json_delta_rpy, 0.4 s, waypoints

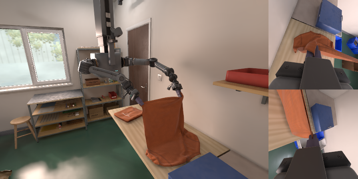R 675 -94 1190, 75 14 -65, 66 -22 72, 3. L 779 304 1187, 64 -31 -71, -20 -95 24, 7. Base. Camera 1376 -764 1587, -73 62 -27, 65 76 -2

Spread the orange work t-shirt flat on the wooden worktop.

{"right": {"position": {"x": -29.7, "y": 7.4, "z": -27.0}, "rotation": {"roll": -0.7, "pitch": 0.5, "yaw": -0.5}, "grip": 0.00}, "left": {"position": {"x": -30.2, "y": 8.0, "z": -25.9}, "rotation": {"roll": -0.2, "pitch": 2.2, "yaw": -0.5}, "grip": 0.00}, "base": {"forward": -0.1, "left": 0.0, "turn_left": 0.0}}
